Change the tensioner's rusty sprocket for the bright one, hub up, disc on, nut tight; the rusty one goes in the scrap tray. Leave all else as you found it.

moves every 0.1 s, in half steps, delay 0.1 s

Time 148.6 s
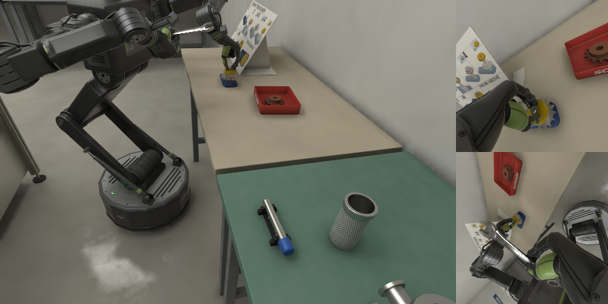C538 R456557475508485599532594512001t516538625i524554626m507554625r490543555l478542550e374562400 L506600528500600500413500451015t515469624i524439626m506438625r490459566l479461559e489537590

L498500504t501494498l501500497
Lt501493498r500500497
L498500502r500500497l501499497
hold
Lt501492498i499507498m500503499r500500497l500500498
L498500502500502500500t501490497m500504498l500500498
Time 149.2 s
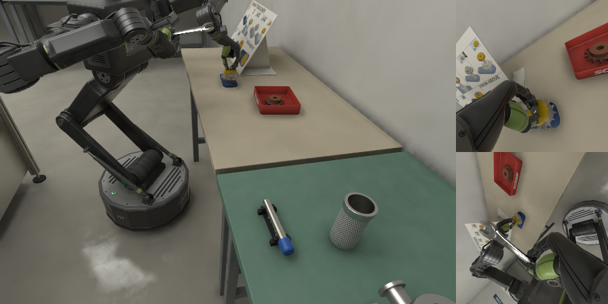C538 R456557475508485599532594512001t516538625i524554626m507554625r490543555l478542550e374562400 L506600528500600500413500451014t515468624i524440626m506439625r490460561l479460555e489537590

L498500502500536500500t501489497i499508498r500499497l500500498e494494530
L500500502498582500500r500499497l500499498
L500498504498606500500
L500498504498612500500t501491497i499506498m500503499r500499498l500499499e473522606
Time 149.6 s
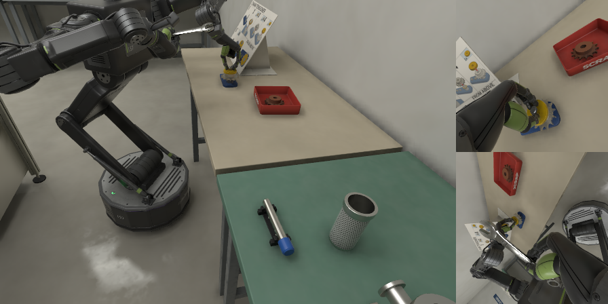C538 R456557475508485599532594512001t516538625i524554626m507554625r490543555l478542550e375562400 L506600528500600500401500487013t515468624i524440626m506439624r490459557l479459552e487538603

L500498502500610500500t501489497i499507498m500504499l500499499
L498498502498608498500m500503499r500499499e466514584
L498498502498598498500r499499499e466490562
L500498502498584500500e476488538
